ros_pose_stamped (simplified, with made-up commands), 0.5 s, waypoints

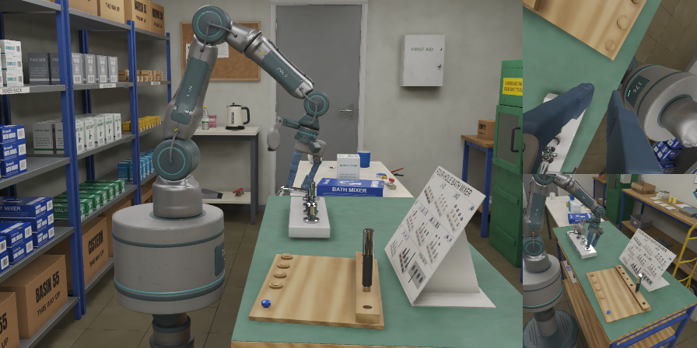R 385 -26 208, -27 -2 -96, -95 -12 27, 27. Base. Camera 395 -1672 528, -6 98 -17, 100 6 0
pose: {position: {x: 0.3848, y: -0.0261, z: 0.2082}, orientation: {x: 0.744, y: -0.655, z: -0.097, w: 0.097}}
gripper: {position: 0.0268}
base: {forward: 0.0000, left: 0.0000, turn_left: 0.000}

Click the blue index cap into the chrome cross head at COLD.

pose: {position: {x: 0.3655, y: -0.2117, z: 0.2076}, orientation: {x: 0.744, y: -0.654, z: -0.093, w: 0.102}}
